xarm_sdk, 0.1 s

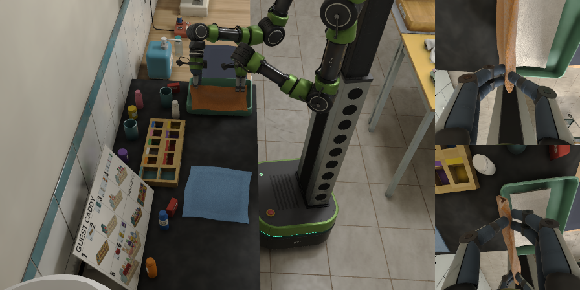R 528 -55 159, 0 0 -100, -19 -98 0, 1, tips 0 -6 141, 12 13 145, -12 11 145. L 342 -23 159, 0 0 -100, -19 -98 0, 2, tips 0 8 142, 12 -11 145, -12 -10 145. Base. Camera 660 1424 1416, -10 -66 -74, -99 13 2
right.set_servo_cartesian([528.4, -55.3, 159.5, -179.8, -0.1, -11.1])
right.set_gripper_position(7)
right.move_thumb(0.0, -6.4, 141.5)
right.move_index(11.5, 12.7, 144.6)
right.move_middle(-11.5, 10.8, 144.8)
left.set_servo_cartesian([341.7, -23.3, 159.3, -179.8, 0.1, -11.0])
left.set_gripper_position(11)
left.move_thumb(0.0, 8.2, 142.2)
left.move_index(11.5, -10.7, 144.9)
left.move_middle(-11.5, -10.3, 144.9)
base.move(0.0, 0.0, 0.0)

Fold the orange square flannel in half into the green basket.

right.set_servo_cartesian([525.5, -69.1, 143.6, -179.8, 0.0, -11.1])
right.set_gripper_position(0)
right.move_thumb(0.0, 13.9, 128.8)
right.move_index(11.5, -6.1, 136.0)
right.move_middle(-11.5, -8.8, 135.7)
left.set_servo_cartesian([338.8, -37.2, 143.7, -179.9, 0.0, -11.0])
left.set_gripper_position(0)
left.move_thumb(0.0, -13.6, 129.3)
left.move_index(11.5, 8.7, 135.9)
left.move_middle(-11.5, 9.1, 135.9)
